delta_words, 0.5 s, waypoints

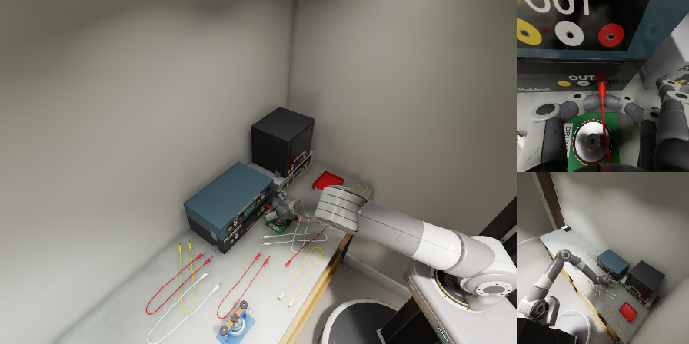R 59 977 823, -52 67 53, 68 -5 73, 4, tips 0 -15 159, 30 99 175, 0 12 162, -30 103 174. Base. Camera 1017, 0 67 75, 100 1 0

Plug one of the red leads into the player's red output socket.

R right 8 up 15 near 10 tipaway 0 open 11t500493500i500503498m500507500r500503498 B500500500
